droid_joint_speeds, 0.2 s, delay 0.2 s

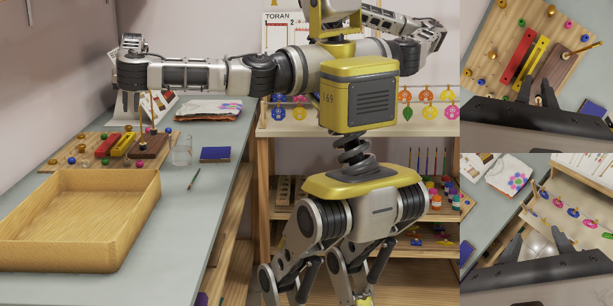R joints 93 57 -69 124 -102 84 47, 457 -176 235, 56 19 -81, 33 -95 0, 60. L joints 108 76 -102 95 -92 78 8, 480 439 147, 32 2 -95, -18 -98 -8, 20. Torso joints 316. Base. Camera -1351 893 591, 88 -37 -31, -40 -92 -4

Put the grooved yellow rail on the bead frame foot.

[0.00, 0.01, 0.00, 0.00, 0.00, 0.00, 0.00, 0.46, -0.35, -0.57, -0.06, -0.89, 0.33, 0.15, -0.81, 0.87, 0.000, 0.000, 0.000, 0.00]
